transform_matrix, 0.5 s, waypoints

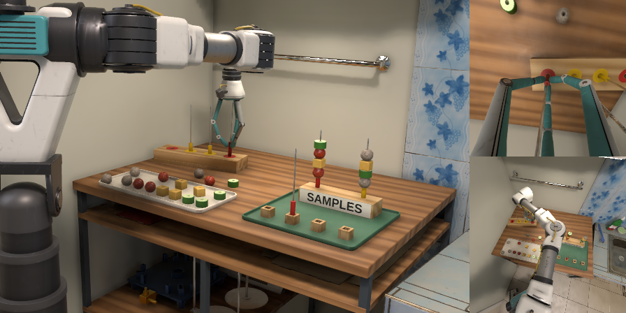R 688 -443 81, 0 0 -100, 86 52 0, 8, tips 0 -12 199, 8 5 198, -8 5 198. Base. Camera -1043 -327 501, 96 -7 -26, -7 -100 2
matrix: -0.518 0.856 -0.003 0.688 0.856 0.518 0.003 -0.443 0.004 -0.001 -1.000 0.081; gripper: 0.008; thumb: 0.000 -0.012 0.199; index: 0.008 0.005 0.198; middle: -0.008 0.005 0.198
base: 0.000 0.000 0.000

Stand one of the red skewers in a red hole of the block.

matrix: -0.518 0.855 -0.002 0.689 0.855 0.518 0.002 -0.442 0.003 0.000 -1.000 0.070; gripper: 0.000; thumb: 0.000 -0.005 0.197; index: 0.000 0.000 0.195; middle: 0.000 0.000 0.195
